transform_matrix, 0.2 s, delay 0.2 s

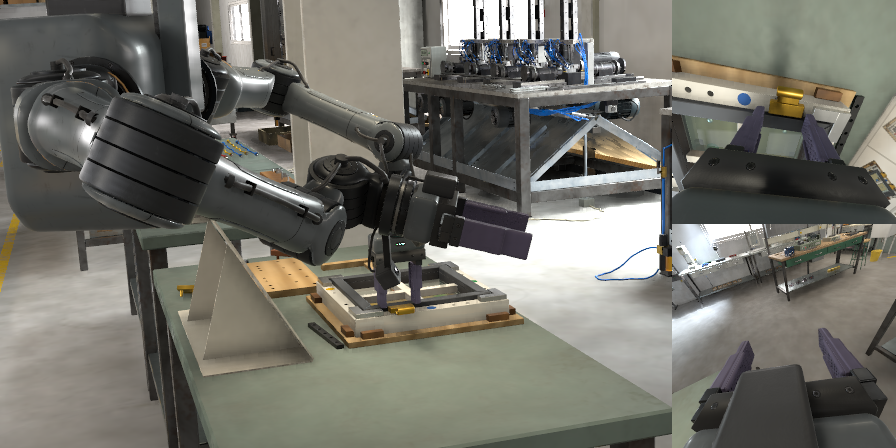R 536 -202 330, 97 0 -26, 0 -100 0, 94. L 335 463 69, -1 1 -100, -92 -39 0, 54. Base. Camera 508 -1308 575, -15 97 -20, 99 14 -6
right matrix: 0.259 -0.002 0.966 0.536 0.000 -1.000 -0.002 -0.202 0.966 0.001 -0.259 0.330; gripper: 0.094
left matrix: 0.391 -0.920 -0.005 0.335 -0.920 -0.391 0.008 0.463 -0.010 0.001 -1.000 0.069; gripper: 0.054
base: 0.000 0.000 0.000

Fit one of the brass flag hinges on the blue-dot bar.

right matrix: 0.259 -0.002 0.966 0.536 0.000 -1.000 -0.002 -0.201 0.966 0.001 -0.259 0.330
left matrix: 0.391 -0.920 -0.004 0.336 -0.920 -0.391 0.008 0.462 -0.009 0.001 -1.000 0.076
